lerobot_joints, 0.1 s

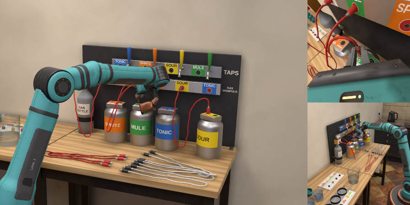R joints 43 18 80 56 74 92, 781 -438 1028, 69 44 -58, 54 -84 0, 14. Camera -1212 -557 1493, 97 2 -24, 3 -100 3
{"j1.pos": 43.4, "j2.pos": 18.0, "j3.pos": 79.9, "j4.pos": 55.7, "j5.pos": 74.0, "j6.pos": 91.5, "grip.pos": 13}

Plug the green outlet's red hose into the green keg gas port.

{"j1.pos": 43.5, "j2.pos": 18.0, "j3.pos": 80.0, "j4.pos": 55.5, "j5.pos": 73.7, "j6.pos": 91.1, "grip.pos": 0}
